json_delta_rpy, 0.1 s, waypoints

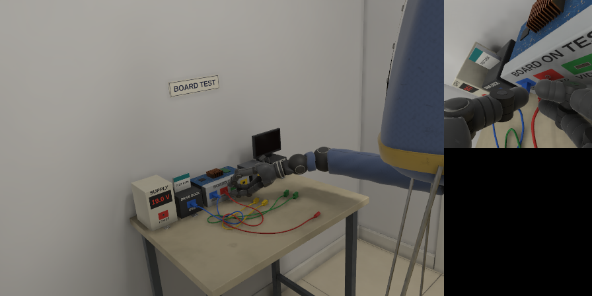R 776 -274 85, 83 50 -25, 7 -54 -84, 8, tips 0 1 170, 15 27 160, -15 36 178. Base. Camera 53 648 585, 60 -74 -29, -79 -61 -10

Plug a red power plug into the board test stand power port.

{"arm": {"position": {"x": 2.6, "y": -3.2, "z": 0.9}, "rotation": {"roll": -0.4, "pitch": -0.2, "yaw": 0.0}, "grip": 0.05, "thumb": {"thumb_x": 0.0, "thumb_y": 0.2, "thumb_z": -0.1}, "index": {"index_x": 0.0, "index_y": 0.0, "index_z": -0.1}, "middle": {"middle_x": 0.0, "middle_y": -0.6, "middle_z": -0.1}}, "base": {"forward": 0.1, "left": 0.7, "turn_left": 0.0}}
